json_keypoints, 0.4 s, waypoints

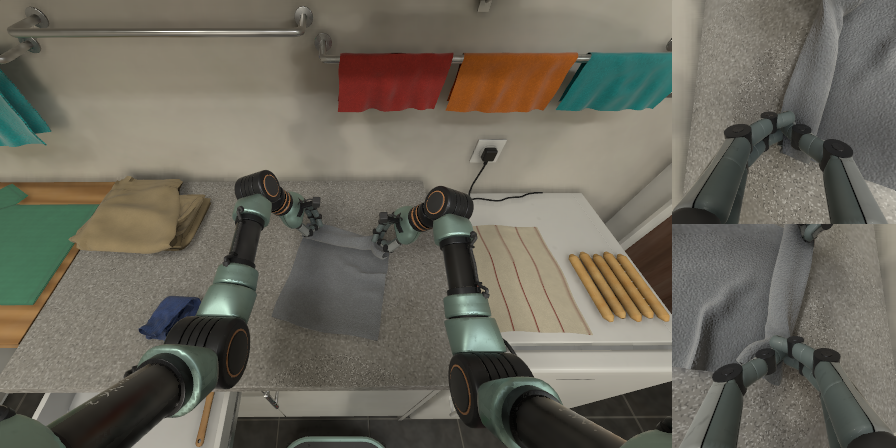R 607 -113 204, 30 47 -83, 94 0 34, 0, tips 0 -5 144, 12 -7 143, -12 6 147. L 654 54 204, 30 -46 -84, -94 0 -34, 0, tips 0 5 145, 12 3 144, -12 -6 147. Base. Head 0 50. Camera 133 0 837, 63 0 -77, 0 -100 0
{"right": {"points": [571.6, -169.0, 304.0, 597.6, -112.6, 200.8, 616.5, -112.6, 207.5], "thumb": [0.0, -5.2, 143.6], "index": [11.5, -6.8, 142.7], "middle": [-11.5, 5.9, 146.9]}, "left": {"points": [618.5, 109.4, 304.4, 645.1, 54.5, 200.6, 663.9, 54.5, 207.4], "thumb": [0.0, 4.7, 144.7], "index": [11.5, 3.4, 143.6], "middle": [-11.5, -6.2, 147.1]}, "base": [0.0, 0.0, 0.000], "head": [0.000, 0.879]}

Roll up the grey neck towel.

{"right": {"points": [555.6, -169.9, 302.3, 601.7, -112.1, 207.3, 618.8, -112.0, 217.7], "thumb": [0.0, 20.6, 126.3], "index": [11.5, -21.0, 133.0], "middle": [-11.5, -19.2, 132.4]}, "left": {"points": [594.4, 113.9, 302.7, 641.3, 56.8, 207.6, 658.4, 56.8, 218.3], "thumb": [0.0, -24.0, 125.4], "index": [11.5, 20.9, 132.2], "middle": [-11.5, 19.3, 132.1]}, "base": [0.1, 0.1, 0.000]}
